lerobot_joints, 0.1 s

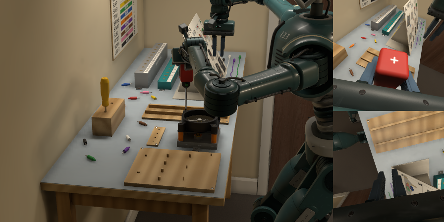R joints 119 62 -102 125 -71 94 -28, 350 -239 215, 0 -1 -100, 100 0 0, 16. L joints 83 45 -77 118 90 -39 -1, 441 -18 243, 25 -83 -49, -96 -28 0, 42. Torso joints 408. Base. Camera 181 1768 809, 17 -91 -38, -98 -18 -1
{"right_j1.pos": 119.3, "right_j2.pos": 61.6, "right_j3.pos": -102.0, "right_j4.pos": 125.0, "right_j5.pos": -71.1, "right_j6.pos": 94.2, "right_j7.pos": -27.6, "right_grip.pos": 14, "left_j1.pos": 82.8, "left_j2.pos": 44.5, "left_j3.pos": -76.9, "left_j4.pos": 117.9, "left_j5.pos": 90.2, "left_j6.pos": -38.9, "left_j7.pos": -1.2, "left_grip.pos": 38, "t1.pos": 407.9, "forward.pos": 0.0, "left.pos": 0.0, "turn_left.pos": 0.0}

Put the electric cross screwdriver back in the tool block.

{"right_j1.pos": 119.3, "right_j2.pos": 61.4, "right_j3.pos": -102.0, "right_j4.pos": 124.9, "right_j5.pos": -71.0, "right_j6.pos": 94.3, "right_j7.pos": -27.6, "right_grip.pos": 14, "left_j1.pos": 75.2, "left_j2.pos": 43.0, "left_j3.pos": -69.0, "left_j4.pos": 117.4, "left_j5.pos": 88.2, "left_j6.pos": -44.5, "left_j7.pos": -3.3, "left_grip.pos": 26, "t1.pos": 407.5, "forward.pos": -0.1, "left.pos": 0.1, "turn_left.pos": 0.0}
